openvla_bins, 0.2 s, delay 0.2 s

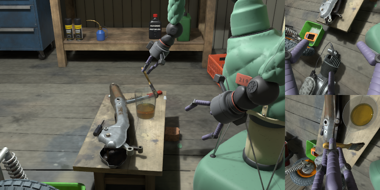R 17 -123 1583, -53 72 45, 64 -1 77, 20. L 179 78 997, -50 37 79, 72 -34 61, 102. Camera 891, -1 -90 -44

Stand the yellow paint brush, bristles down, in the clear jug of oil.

121 122 148 137 134 140 19 128 128 128 128 128 128 255
